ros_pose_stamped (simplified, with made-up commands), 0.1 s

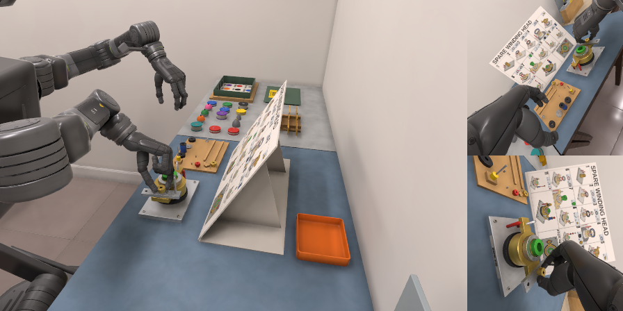R 466 -73 82, 20 -45 -87, 93 38 2, 6, tips 15 31 124, 16 60 125, 6 45 63, -10 43 56, -22 41 51. L 434 275 161, 0 0 -100, -81 58 0, 61, tips 15 -9 124, 24 -85 126, 6 -85 125, -10 -40 66, -21 -40 59. Base. Camera 619 -703 533, 2 87 -50, 100 -1 3
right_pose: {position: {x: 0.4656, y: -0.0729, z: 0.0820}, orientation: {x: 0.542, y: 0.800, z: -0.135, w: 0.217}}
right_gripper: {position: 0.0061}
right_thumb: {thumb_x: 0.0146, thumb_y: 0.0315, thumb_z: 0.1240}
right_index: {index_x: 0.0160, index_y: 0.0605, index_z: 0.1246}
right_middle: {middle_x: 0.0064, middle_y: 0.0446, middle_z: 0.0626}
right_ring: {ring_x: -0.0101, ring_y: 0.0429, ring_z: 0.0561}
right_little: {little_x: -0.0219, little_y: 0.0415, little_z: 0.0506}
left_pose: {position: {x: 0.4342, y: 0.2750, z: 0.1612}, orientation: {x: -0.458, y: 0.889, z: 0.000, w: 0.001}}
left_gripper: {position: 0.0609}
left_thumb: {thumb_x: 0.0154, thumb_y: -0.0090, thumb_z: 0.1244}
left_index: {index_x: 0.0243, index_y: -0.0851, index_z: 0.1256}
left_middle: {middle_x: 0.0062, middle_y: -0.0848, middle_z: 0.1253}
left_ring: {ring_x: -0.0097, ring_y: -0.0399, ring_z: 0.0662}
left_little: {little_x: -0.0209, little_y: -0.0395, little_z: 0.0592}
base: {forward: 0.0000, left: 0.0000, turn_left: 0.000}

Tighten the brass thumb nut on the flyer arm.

right_pose: {position: {x: 0.4656, y: -0.0733, z: 0.0811}, orientation: {x: 0.549, y: 0.795, z: -0.139, w: 0.215}}
right_gripper: {position: 0.0073}
right_thumb: {thumb_x: 0.0146, thumb_y: 0.0305, thumb_z: 0.1240}
right_index: {index_x: 0.0160, index_y: 0.0625, index_z: 0.1246}
right_ring: {ring_x: -0.0099, ring_y: 0.0415, ring_z: 0.0560}
right_little: {little_x: -0.0215, little_y: 0.0415, little_z: 0.0506}
left_pose: {position: {x: 0.4342, y: 0.2746, z: 0.1614}, orientation: {x: -0.458, y: 0.889, z: 0.001, w: 0.001}}
left_thumb: {thumb_x: 0.0154, thumb_y: -0.0093, thumb_z: 0.1244}
left_index: {index_x: 0.0243, index_y: -0.0854, index_z: 0.1255}
left_middle: {middle_x: 0.0063, middle_y: -0.0848, middle_z: 0.1253}
left_ring: {ring_x: -0.0097, ring_y: -0.0401, ring_z: 0.0656}
left_little: {little_x: -0.0216, little_y: -0.0395, little_z: 0.0586}
